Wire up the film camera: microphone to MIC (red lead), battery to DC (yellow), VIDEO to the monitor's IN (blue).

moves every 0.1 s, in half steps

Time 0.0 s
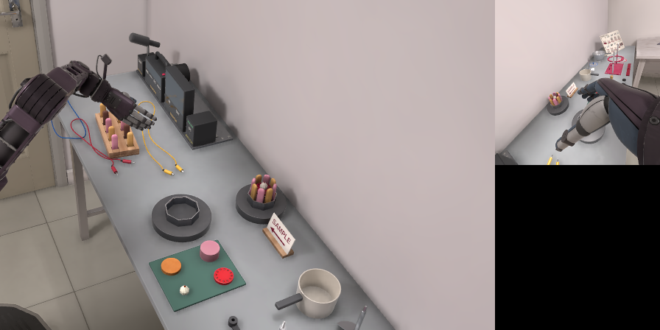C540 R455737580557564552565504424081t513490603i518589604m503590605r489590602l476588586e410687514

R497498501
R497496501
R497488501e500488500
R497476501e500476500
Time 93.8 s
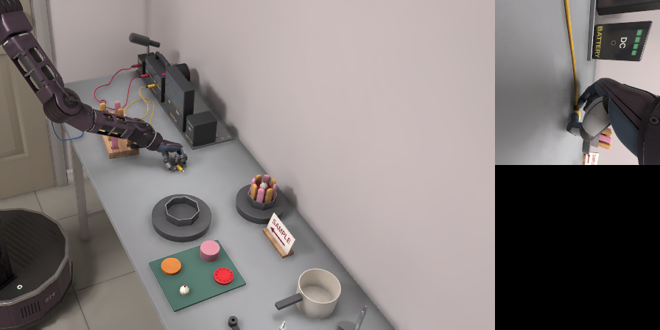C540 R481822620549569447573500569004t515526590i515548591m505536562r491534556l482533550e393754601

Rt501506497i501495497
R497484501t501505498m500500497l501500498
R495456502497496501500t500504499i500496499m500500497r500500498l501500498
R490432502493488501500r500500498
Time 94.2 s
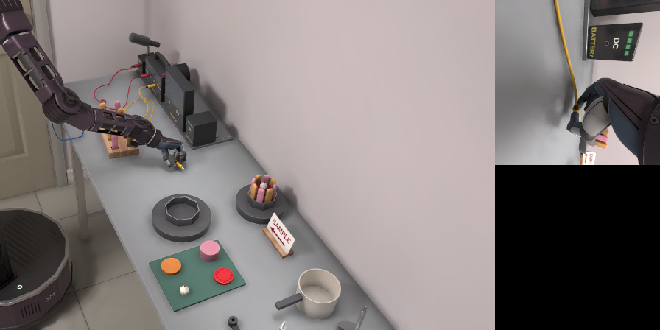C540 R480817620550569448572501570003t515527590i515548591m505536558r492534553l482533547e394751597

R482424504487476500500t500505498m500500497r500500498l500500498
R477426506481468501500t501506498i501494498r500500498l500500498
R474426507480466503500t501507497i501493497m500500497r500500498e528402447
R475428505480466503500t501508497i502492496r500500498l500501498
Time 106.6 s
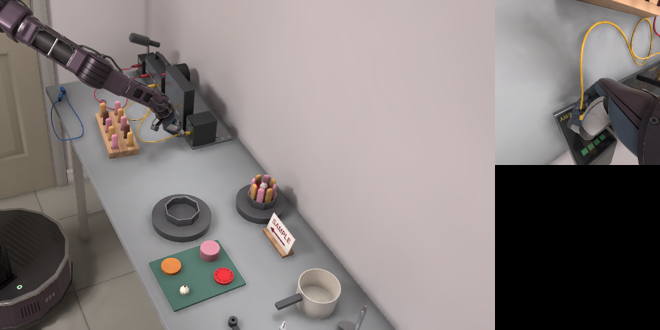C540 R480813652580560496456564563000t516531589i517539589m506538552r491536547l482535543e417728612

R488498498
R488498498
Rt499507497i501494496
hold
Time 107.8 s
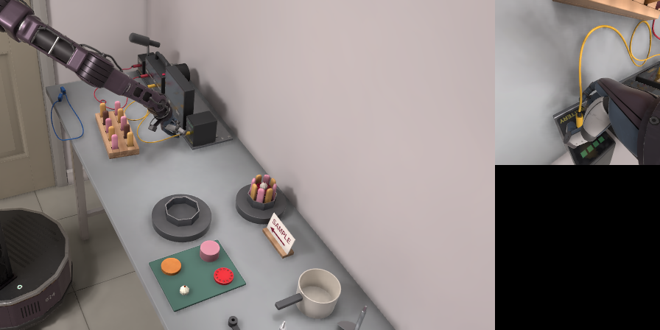C540 R479813652580560496456564563030t512510592i513568593m506537561r492534554l482534547e417726610

Rl501499503
Ri500501500
Rl500500501
Rl500500501
hold
R495496502
hold
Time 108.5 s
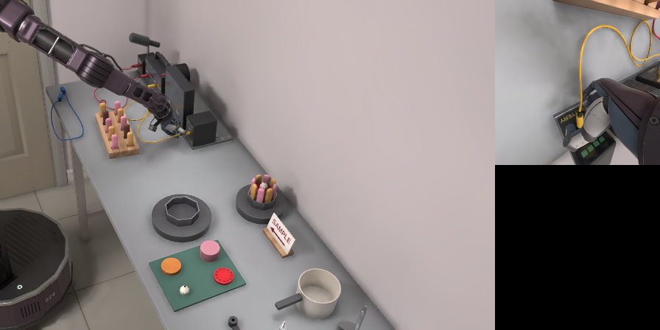C540 R479813652580560496456564563033t512508592i513571592m506537562r491534556l482533550e417726610

R493496501
R490496502
R486492502
R476486503
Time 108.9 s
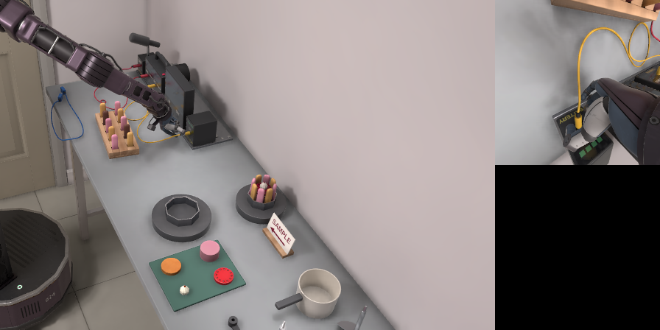C540 R478812652580560496456564563033t512508592i513571592m506537562r491534556l482533550e417725609

R462478503499502502500
R464478504
R478486502
hold
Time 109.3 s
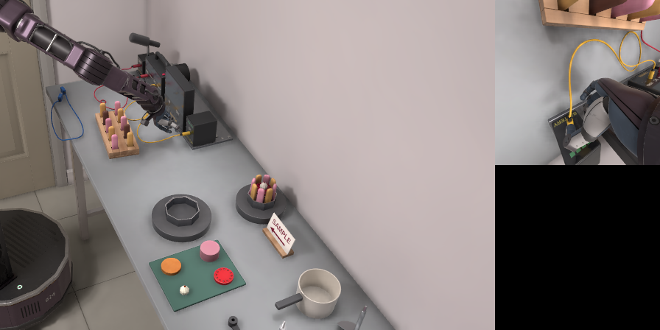C540 R472808652580560495456564563033t512508592i513571592m506537562r491534556l482533550e417721605

hold
hold
hold
hold
Rt501499503i500502504m499500504
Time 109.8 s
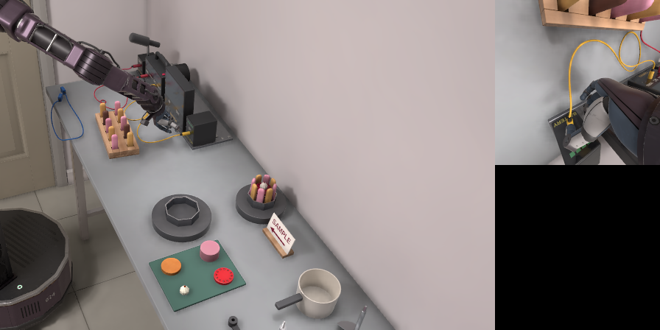C540 R472808652580560495456564563033t512508592i513571593m506537562r491534556l482533550e417721605

Rt502494509i502508510m499503519
Rt501488511i503515511m499522536
Rt501484509i506515508m500544538
Rt501487503i505507503m500548524
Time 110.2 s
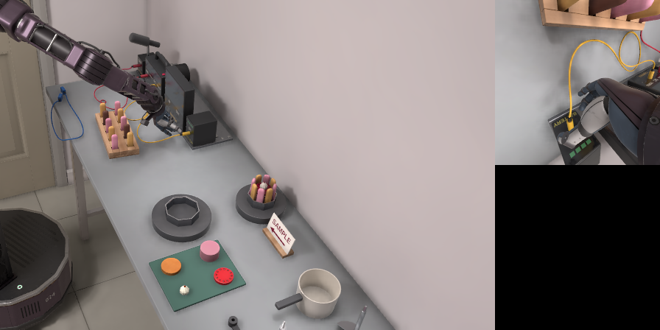C540 R472808652580560495456564563069t514494604i517587604m504564603r491534556l482533550e417721605

Rt499494500i504502501m502532507
Rt498497499i502501500m501517500
hold
hold
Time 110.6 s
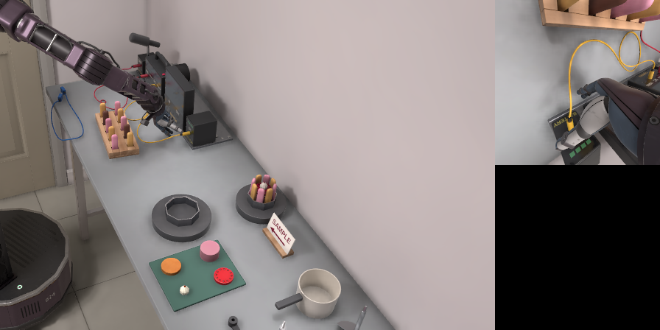C540 R472808652580560495456564563081t512489603i519587605m505590605r491534556l482533550e417721605

Rm500501500
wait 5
R484492505507508504500t500516502i500490501m500489500
R469484511511516508500t500517502i500488501m500488500
R456476515515522515500t500516501i500489500m500488500
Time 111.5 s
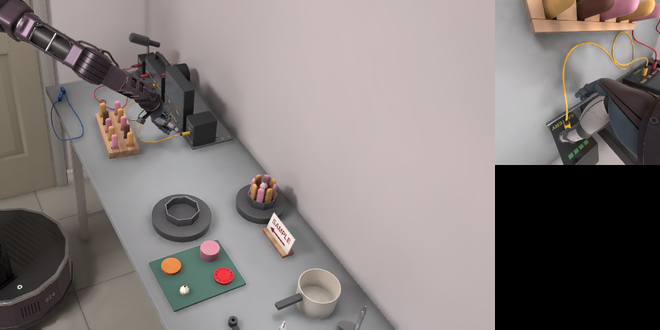C540 R469807653577564493458559570063t512502605i519577606m505580605r491534556l482533550e417719604

R451472520518526516500t500510500i501492499m500488500
R447472520520528517500t500511500i501491500m500488500
R446472521522530518500t500513500i500489500m500488500
R447472520521530520500i500488500m500488500
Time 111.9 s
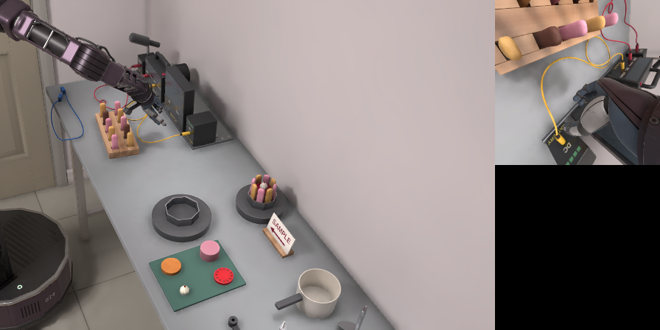C540 R458802657566574488467543584038t512516605i520566606m505566605r491534556l482533550e416714600

R448472518519530519500t500504500i500495500m500495500
R447474520519528519500t500503500i500494500m500495500
R447476520519528519500t501503499i500497499m500498499
R447480520521530520500t501510498i499494499m500495499r500500498l500500498
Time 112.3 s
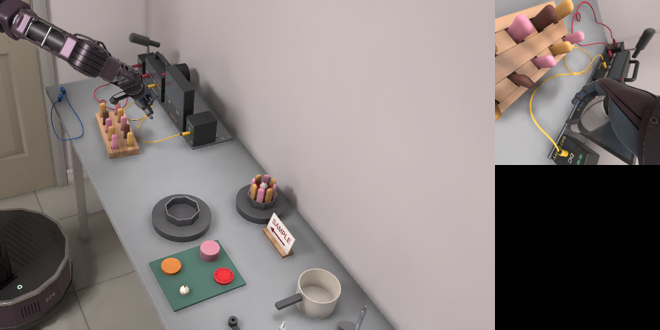C540 R448797660554583487480528594027t513520604i520559605m505560605r491534556l482533550e416710598

R447482520522530518500t501504499i500497499m500498499r500500499l500500499
R445488519522530518500t500498500i500500501m500499500r501500500l501500500
R443490518519530519500i500502501r500500501l500500501
R443494518519530519500
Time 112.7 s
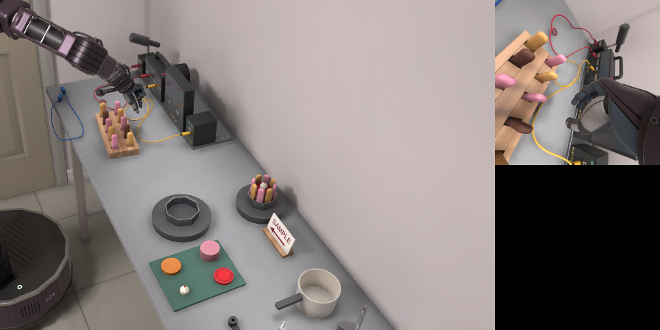C540 R437795664540591489498512599025t513521604i520558606m505558605r492534555l482533550e415707596

R443498518519530519500
R444500520521530520500
R444500520521530520500
R442500520520530517500
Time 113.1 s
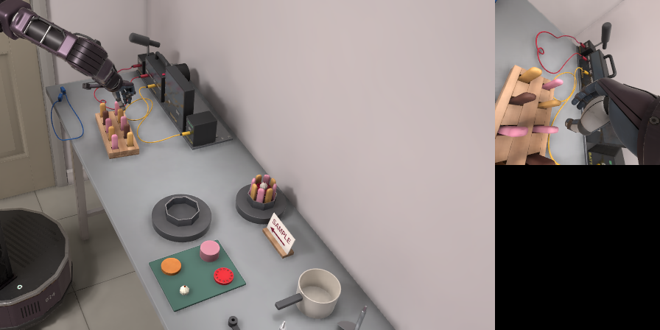C540 R426795668526596496517499598026t513520604i520559606m505558605r492534556l482533550e415708596

R441500519520530517500
R442498520519528519500
R442500520521528520500
R444500520521530520500
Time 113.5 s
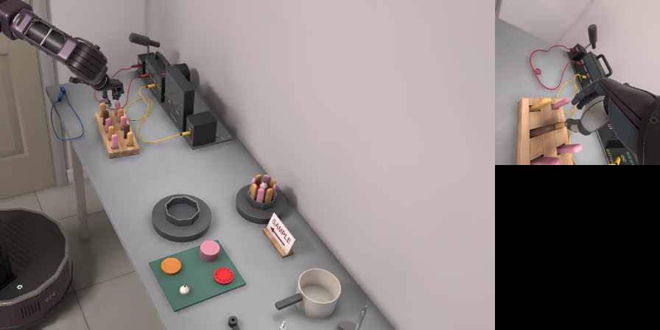C540 R414795672514599506537489592026t513520604i520559606m505558605r492534556l482533550e415712596

R443500518519530519500e495530504
R443500518520530517500e496532507
R442500520520528517500
R442500520520528517500
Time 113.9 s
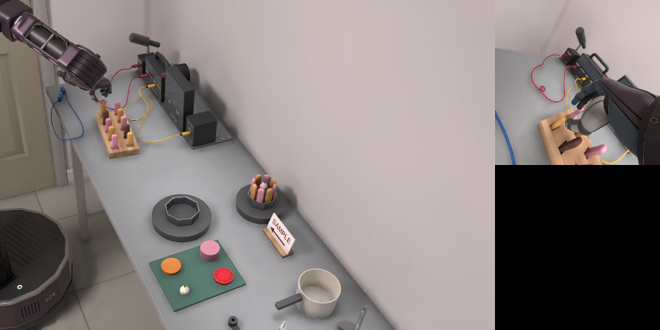C540 R402795676504598518557483581026t513520604i520559606m505558605r492534556l482533550e414719597

R442502520519528519500
R443504518519530519500
R443506518519530519500
R443508518520530517500
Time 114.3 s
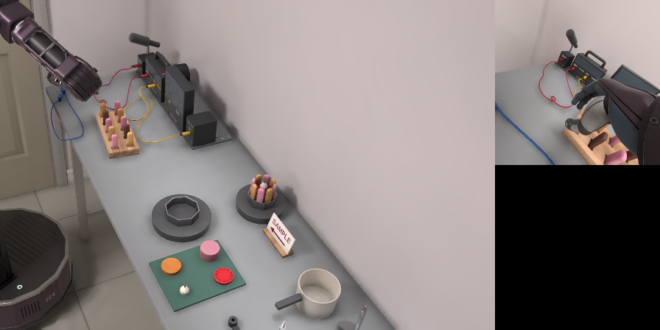C540 R391795679496595531574482565026t513520604i520559606m505558605r492534556l482533550e410730598

R446512517520528517500
R444518516520530517500
R444524516519530519500
R446526517519528519500
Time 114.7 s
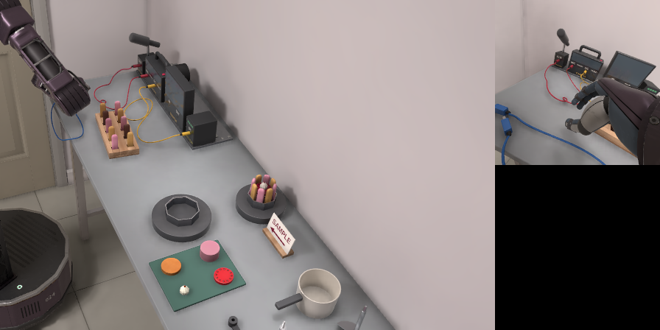C540 R380799683492589545588485545026t513520604i520559606m505558605r492534556l482533550e401744598

R448526518520528517500
R446528517520528517500e422564493
R446528517520530517500e407562488
R446528517520528517500e399556486
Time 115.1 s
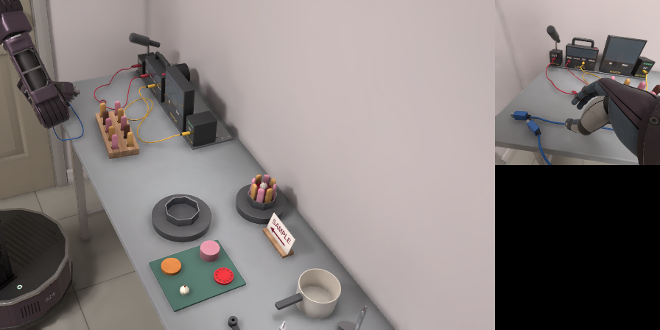C540 R370804686492580559596491525026t513520604i520559606m505558605r492534556l482533550e386757598

R447526515520528517500e397548489
R454524514517524516500e405538491
R464518513513520514500e416526492
R478512507507512508500e441514492
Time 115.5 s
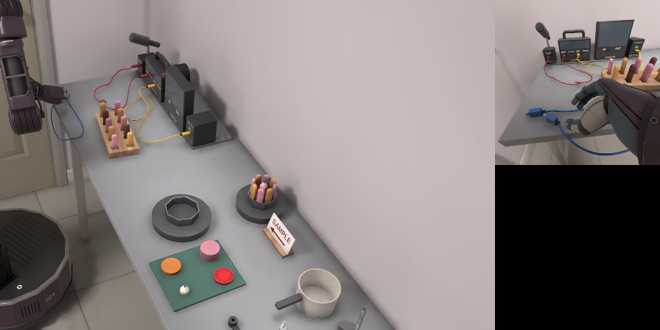C540 R361808689494572569600500509026t513520604i520559606m505558605r492534556l482533550e367765596

Re467504494
R499502502
R501500503500500500500
hold
R498500504
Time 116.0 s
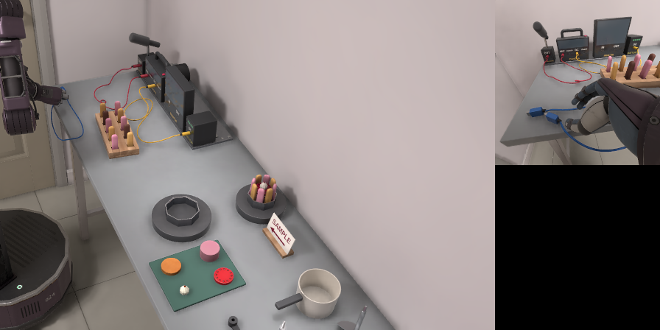C540 R361808689494572569600500508026t513520604i520559606m505558605r492534556l482533550e363766595

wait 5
R501502503
hold
hold
hold
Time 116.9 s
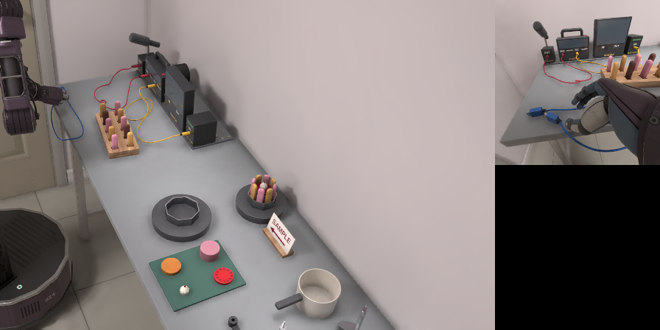C540 R361809689494572569600500508026t513520604i520559606m505558605r492534556l482533550e363766595

R498506521500504500500t500501500i500497499
R496512543500508500500t500508499i500494499m500497500r500500499l501500499
R493520562500510500500t500502500i500497499m500499500r500500499l501500500
R492528563498510499500t501508498i500496499m500496499l500500499
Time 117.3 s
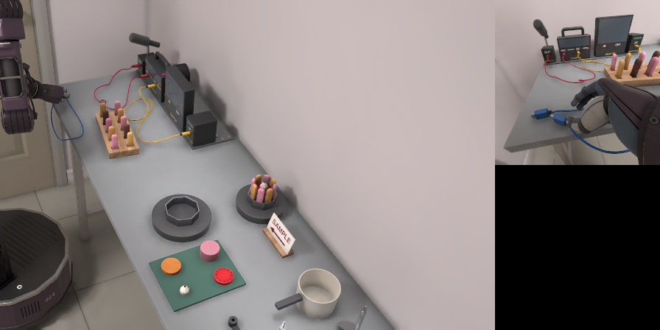C540 R361811696497572569600500504019t513524604i520554605m505557605r492534555l482533549e358770602

R495534545498508499500t500501500i500499500m500499500r500500501l500500501
R497534523t501508498i500496499m500496499r500500499l500500499
R498528508t500499501i500501501m500500501r500500501l500500501
R499522502t499496502i500503501
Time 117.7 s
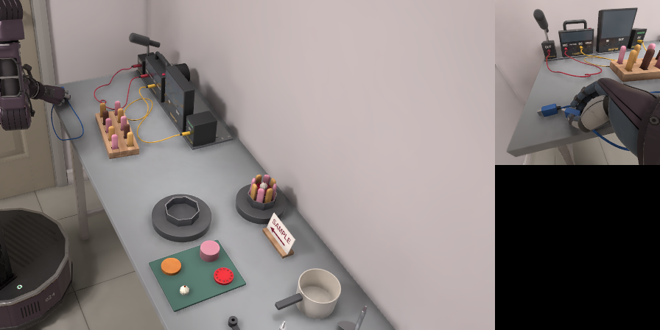C540 R360817702500572569600500500012t514529603i520552604m505554604r492534555l482533549e354773608

R499512502t499494502
hold
hold
Rt500506500i500495500m500496500
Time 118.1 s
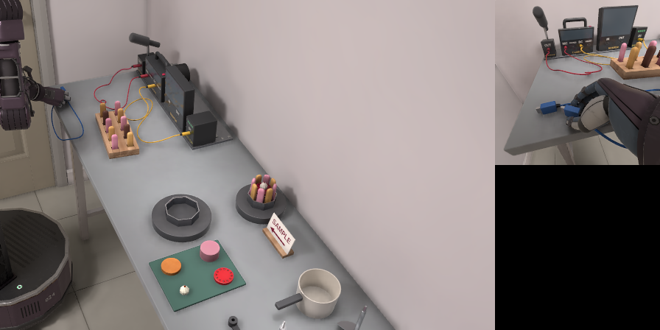C540 R360819702500572569600500500020t512523605i520556605m505555605r492534556l482533550e354773609

R501502503
Rt500506500i500494500m500495500
Rt500506500i500494500m500495500
Rt500501500i500496500
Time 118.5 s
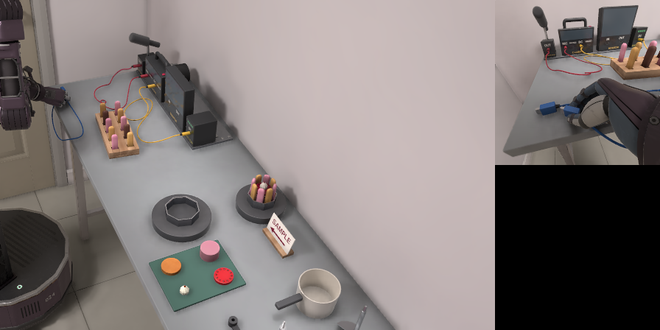C540 R361819702500572569600500500009t513528605i520550606m506551605r492534556l482533550e354773609

Rt500503499i500498499m500499500
Rt501512496i499493497m499495498r500500499l500500499
Rt502519493i498490496m499492496r500500497l501500498
Rt502523491i498488496m499490496
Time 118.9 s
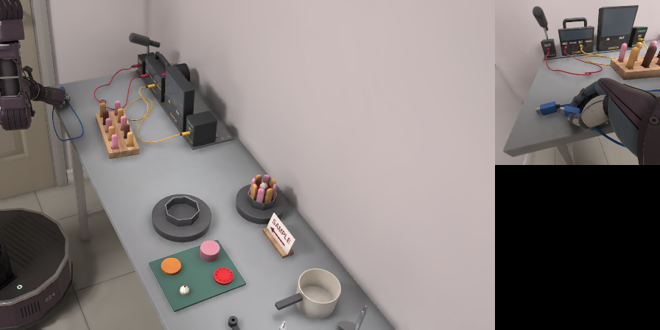C540 R360819702500572569600500500007t512530605i520549605m505550605r492534554l482533549e354773609

Rl501501498
Rr500500498l501500498
Rr500500498
Rr500500498l500500498
hold
Rr500500498l500500498
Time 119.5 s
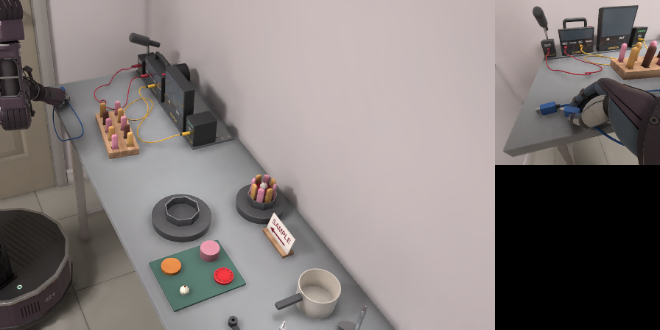C540 R360819702500572569600500500007t512530605i520548606m505550605r492534550l482533545e354773609

hold
hold
R504474502503502504500r500501498l500501499e512498495
R512446502504506509500e517494489
R529434504511510517500t503519493i498490496m499491496l500501499e523492487
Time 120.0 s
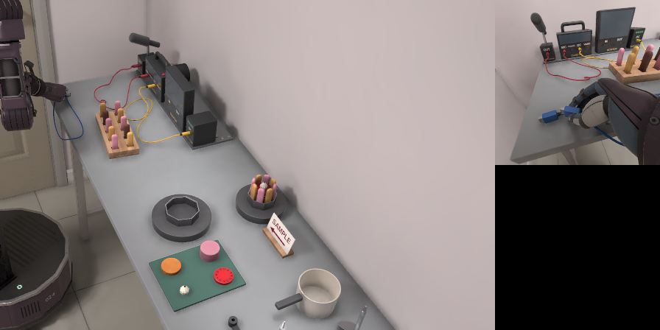C540 R362812702499571571600504498007t512530605i520548606m505550605r492534549l482534544e356773608

R543444504516514526500t503521492r500501499l500501499e525492486
R551448506518518530500i497489496m499490496e531492489
R554450505518518530500t503522491m500490495l500501499
R555454506518518530500r499501499
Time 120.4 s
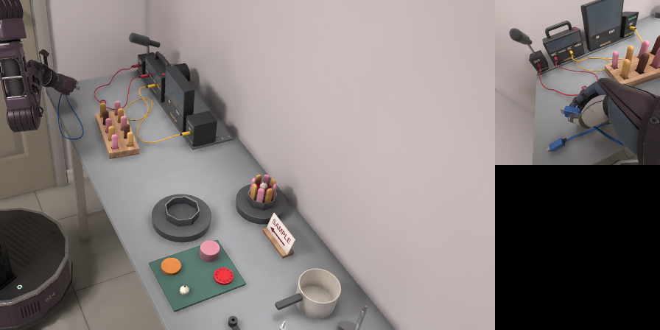C540 R372801703494561579596525488007t512530605i519549606m505550605r492535548l482535543e362771605

R555458506520518531500
R557464507518518530500
R560472506517520532500
R564482507517520532500e538488497
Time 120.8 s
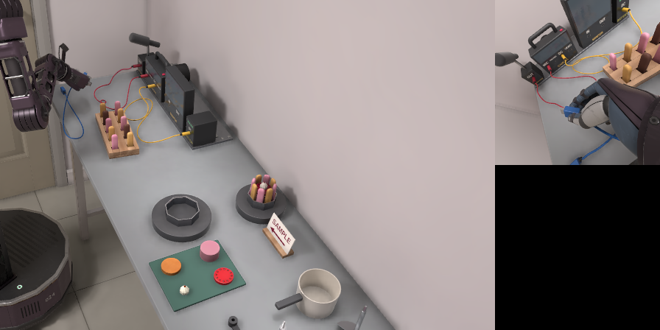C540 R384794704493549587586547480007t512530605i519549606m506550605r491536547l482535543e368769605

R567488506518518530500e540486496
R571496508518518530500e530488498
R571500508518518530500e510496503
R571502508519518533500e509498505
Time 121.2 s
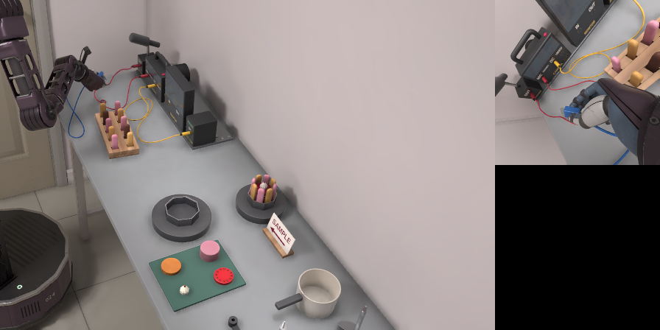C540 R398793706495536593571567478007t512530605i519549606m506550605r491536547l482535543e373767604

R571502506517518532500e507502508
R571502506518520530500e506504514
R571504508518520530500e512500515
R568510508518518530500e523496517
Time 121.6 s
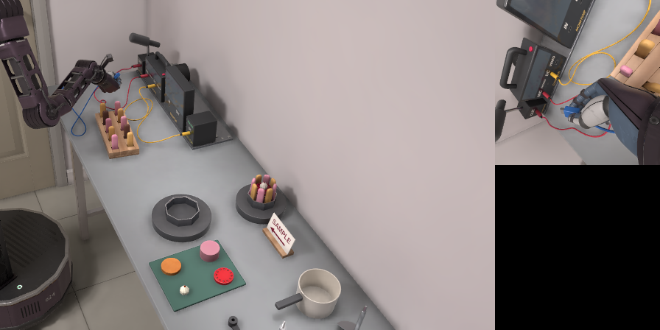C540 R413793707501523597552583480007t512530605i519549606m506550605r491536547l482535543e375768607

R566516507517518532500
R563524506518518530500
R560530506518518530500t502520492i499490496m499491496
R557538507518518530500t503522492i499489496
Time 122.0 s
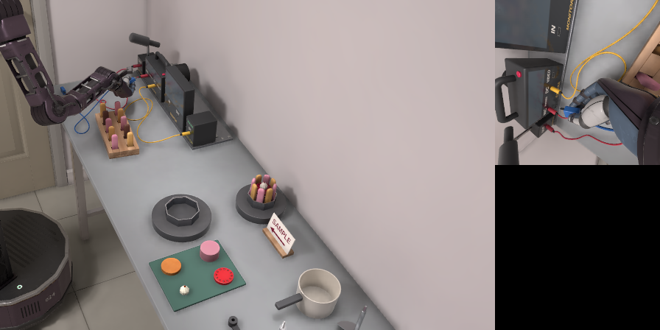C540 R426798709509511599530594486007t511530605i520548606m505550605r491536547l482535543e380767611

R553544510517518532500
R553548510517518532500
R552546509516518531500m499490495
R546538506516516526500
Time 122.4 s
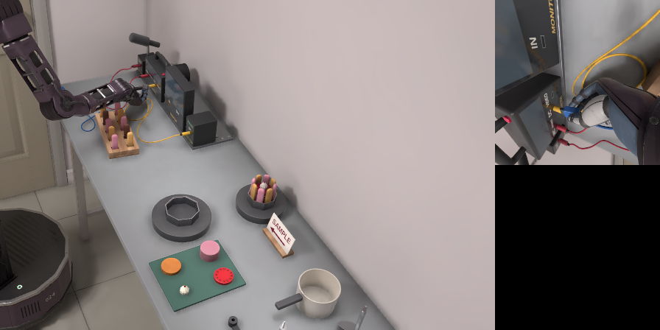C540 R438807710520502598508600496007t511530605i521548606m505550606r491536547l482535543e385766617

R536530505511514522500
R521518504507508513500t503519493i498491497m500491496
R506508501t503516494m500492497
hold
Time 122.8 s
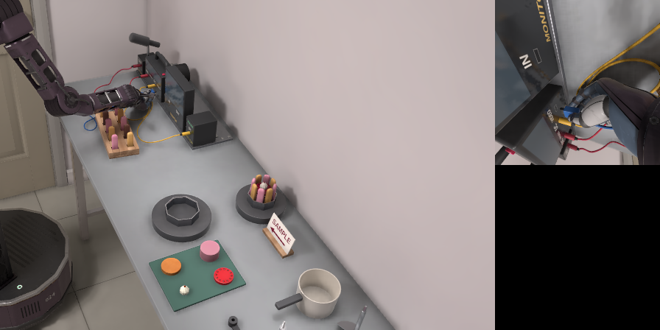C540 R442811711525500597500600500007t512530605i521548606m505550606r491536547l482535543e387766622

hold
Rt502517494
hold
hold
hold
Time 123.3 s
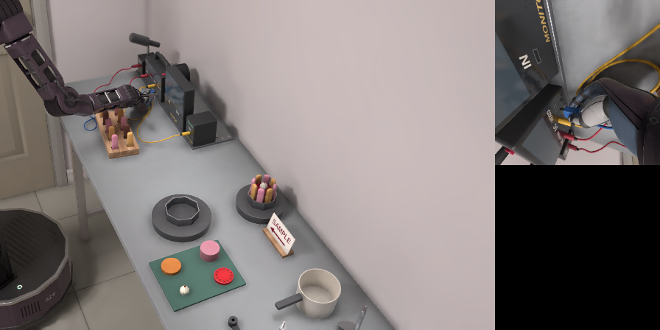C540 R442811711525500597500600500007t511530605i521548606m505550606r491536547l482535543e387766622

hold
R497498501
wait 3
R502498501499500506500
R505496503496500512500
R509494505495500513500
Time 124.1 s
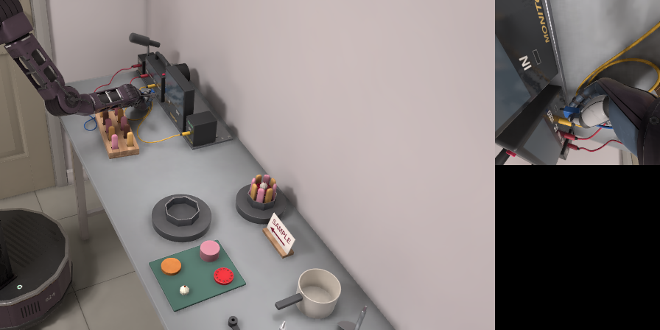C540 R442810711525502597497600499007t511530605i521548606m505550606r491536547l482535543e388765622

R508496506495500513500
R506498505
R506498505
R508498506
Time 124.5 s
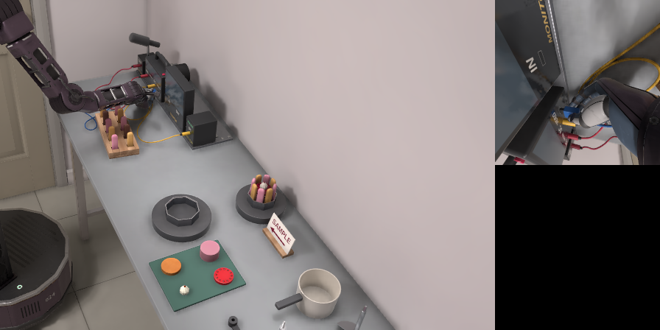C540 R444810712524505597491600497007t511530605i521548606m505550606r491536547l482535543e390764625

R508500506
hold
R503498504t503519493i497490496m500491496
Rt504521492m500490495
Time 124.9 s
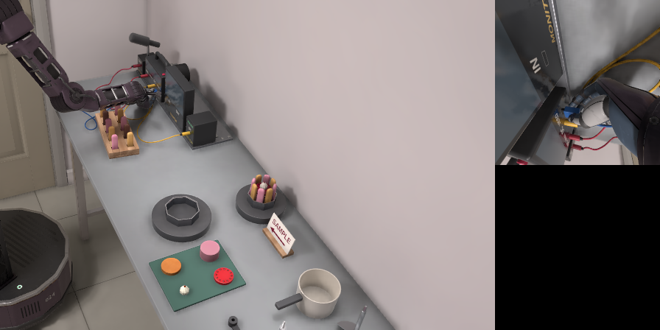C540 R445810712524505597490599497007t511530605i521548606m505550606r491536547l482535543e390764626

Rt504522491i497489496m499489495
Rm499489495
hold
R503498504
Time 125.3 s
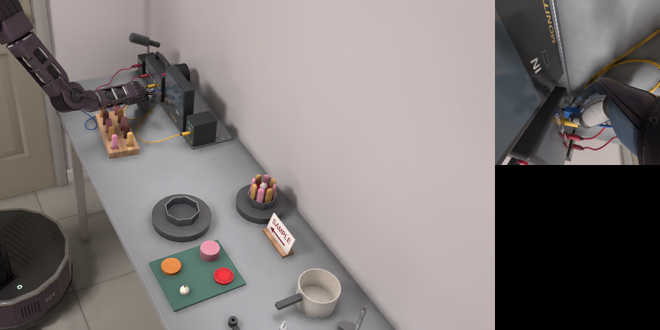C540 R445810712524505597490599497006t511530605i520548606m505550606r491536547l482535543e391764626

R505496503
hold
R506496505
R508496506
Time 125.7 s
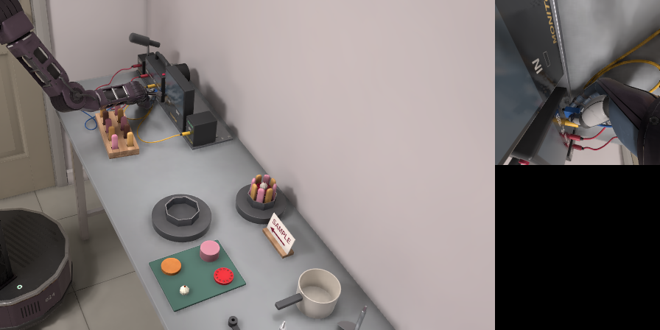C540 R445810712524505597490599497006t511530605i520548606m506550606r491536547l482535543e391764626

hold
hold
hold
R507496508t506530486i497484493m499485493
Rt506533483i497482492m499484491
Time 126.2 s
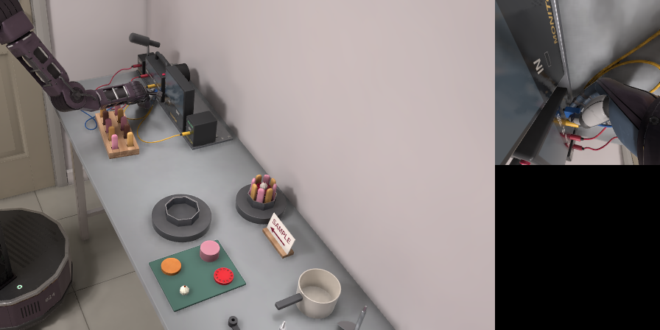C540 R446810712524506597490599497006t510530605i519548606m506550606r491536547l482535543e391764627

hold
hold
R507496508t508533483
R509496509
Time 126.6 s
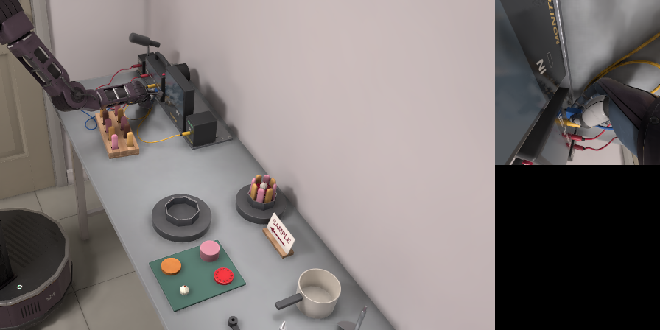C540 R446810712524505597490599497006t508531605i515549606m502549605r491536547l482535543e391763627

R511496510
R511496513
R511496513
hold
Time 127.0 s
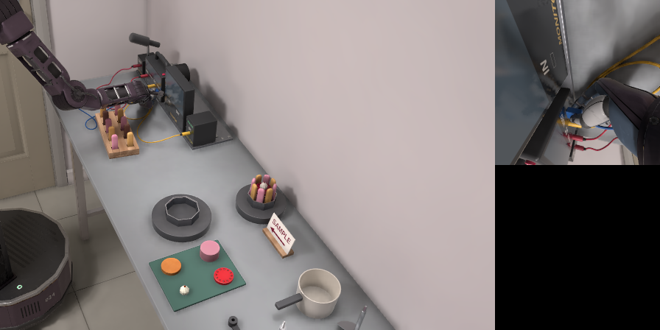C540 R447810713524506597490599497006t508531604i515549606m502549605r491536547l482535543e392763628

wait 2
R508496511
hold
R505496507
R498496504
